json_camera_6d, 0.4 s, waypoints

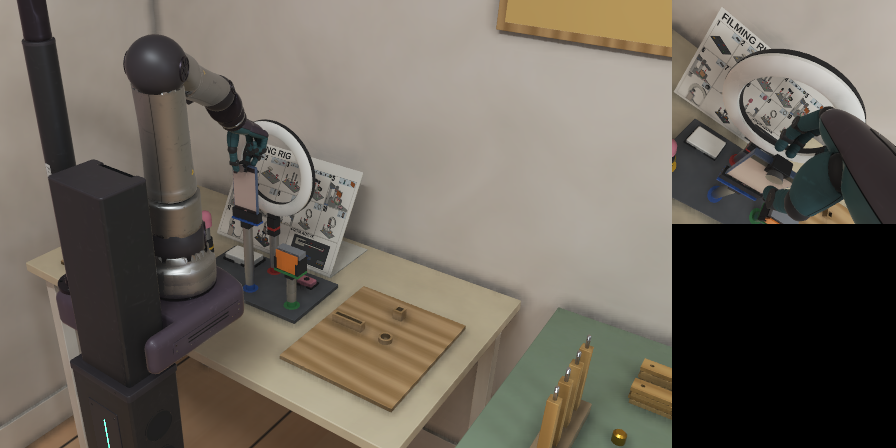R -220 -145 1676, -6 87 48, 52 -38 77, 40, tips 15 19 124, 24 73 125, 6 74 125, -10 41 62, -22 39 56. Base. Camera 1781, 2 -88 -47
{"arm": {"position": [-0.220, -0.145, 1.676], "rotation": [-0.854, -0.297, 0.428, 0.517, -0.384, 0.765], "gripper": 0.040, "thumb": [0.015, 0.019, 0.124], "index": [0.024, 0.073, 0.125], "middle": [0.006, 0.074, 0.125], "ring": [-0.010, 0.041, 0.062], "little": [-0.022, 0.039, 0.056]}, "base": [0.000, 0.000, 0.000]}

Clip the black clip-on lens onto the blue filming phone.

{"arm": {"position": [-0.220, -0.151, 1.673], "rotation": [-0.854, -0.297, 0.428, 0.516, -0.384, 0.765], "gripper": 0.040, "thumb": [0.015, 0.020, 0.124], "index": [0.023, 0.073, 0.125], "middle": [0.006, 0.075, 0.125], "ring": [-0.010, 0.042, 0.064], "little": [-0.022, 0.039, 0.059]}, "base": [0.000, 0.000, 0.000]}
